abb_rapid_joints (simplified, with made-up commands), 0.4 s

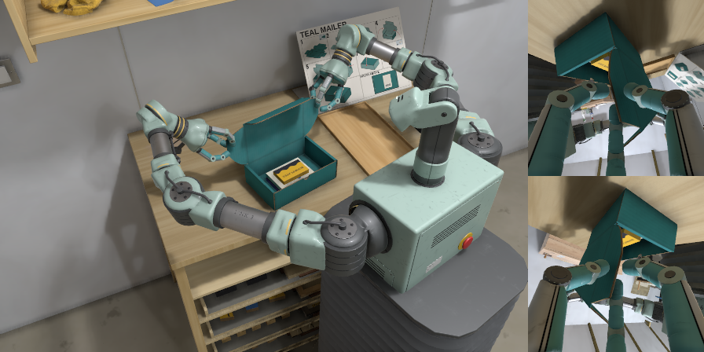R joints 87 38 -72 64 -87 112 -8, 563 -163 169, -20 74 -65, -98 -12 16, 19, tips 0 -18 145, 15 9 145, -15 9 145. L joints 88 35 -72 56 -92 120 -18, 572 173 169, -23 -73 -65, 97 -17 -16, 22, tips 0 19 146, 16 -9 146, -16 -10 146. Torso joints 305. Base. Camera -399 680 1061, 61 -40 -68, -58 -81 -5
T_ROB_R: MoveAbsJ [87.4,38.5,-72.3,64.1,-86.8,111.8,-8.2], v10, fine, tool0;
T_ROB_R: g_MoveTo 18.9;
T_ROB_R: Set_thumb [0.0,-17.8,145.5];
T_ROB_R: Set_index [15.0,8.5,145.2];
T_ROB_R: Set_middle [-14.9,8.8,145.3];
T_ROB_L: MoveAbsJ [88.0,35.5,-71.8,56.0,-92.1,120.3,-18.1], v10, fine, tool0;
T_ROB_L: g_MoveTo 21.5;
T_ROB_L: Set_thumb [0.0,19.3,146.0];
T_ROB_L: Set_index [15.7,-8.7,145.8];
T_ROB_L: Set_middle [-16.4,-9.6,145.6];
Set_torso [305.2];
Set_base [0.0,0.0,0.0];

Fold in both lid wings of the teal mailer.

T_ROB_R: MoveAbsJ [86.1,38.2,-71.7,65.9,-86.6,109.8,-6.6], v40, fine, tool0;
T_ROB_R: g_MoveTo 9.8;
T_ROB_R: Set_thumb [0.0,-11.7,146.7];
T_ROB_R: Set_index [11.1,6.3,146.5];
T_ROB_R: Set_middle [-10.4,5.9,146.7];
T_ROB_L: MoveAbsJ [86.5,35.3,-71.0,58.4,-91.7,118.2,-16.1], v40, fine, tool0;
T_ROB_L: g_MoveTo 10.9;
T_ROB_L: Set_thumb [0.0,12.3,146.4];
T_ROB_L: Set_index [10.4,-6.1,146.5];
T_ROB_L: Set_middle [-12.1,-7.1,146.2];
Set_base [-0.1,0.3,0.0];
